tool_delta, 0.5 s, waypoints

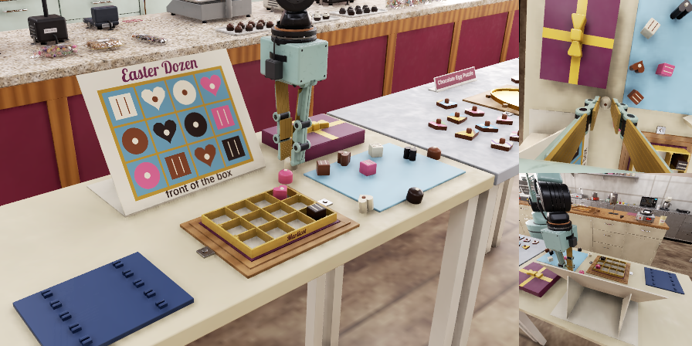R 67 463 1100, 0 100 0, 62 0 -79, 29. Base. Camera 503, 0 42 91, 100 0 0

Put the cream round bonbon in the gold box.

R478515462501500500499 B500500500
